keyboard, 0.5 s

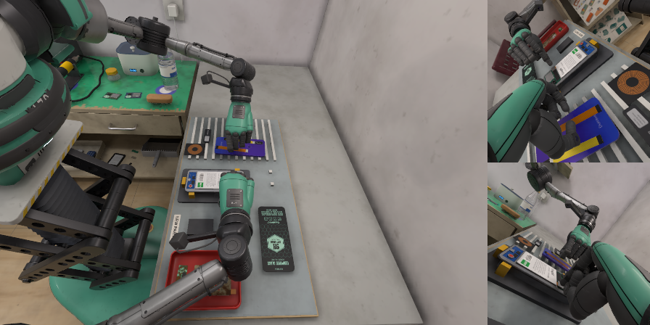R -9 476 332, -2 77 64, -1 -64 77, 0, tips 21 43 80, 18 44 123, 6 44 74, -10 40 66, -22 39 60. L -4 494 495, 0 100 -3, 6 3 100, 7, tips 18 -31 106, 18 -63 108, 6 -44 74, -10 -41 66, -22 -39 60. Base. Camera 538, 5 75 66, 100 -6 0

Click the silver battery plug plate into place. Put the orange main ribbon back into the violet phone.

R> d1 f3 w5 L> f6 w4
